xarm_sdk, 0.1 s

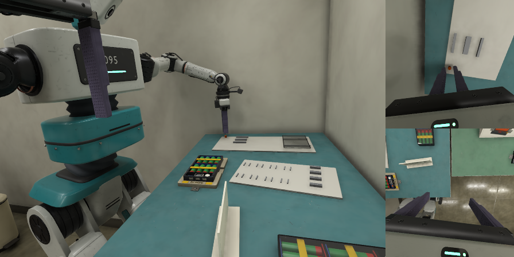R 372 -309 297, 0 0 -100, 0 -100 0, 128. L 259 575 46, 0 0 -100, 42 -91 0, 24. Base. Camera 633 -452 329, -47 85 -23, 88 46 -10
right.set_servo_cartesian([371.7, -309.1, 297.3, -180.0, 0.0, 0.0])
right.set_gripper_position(850)
left.set_servo_cartesian([258.8, 574.7, 45.7, 180.0, 0.1, 24.8])
left.set_gripper_position(159)
base.move(0.0, 0.0, 0.0)

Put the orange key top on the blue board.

right.set_servo_cartesian([371.7, -309.1, 297.2, -180.0, 0.0, 0.0])
left.set_servo_cartesian([258.0, 574.1, 41.7, 180.0, 0.1, 24.8])
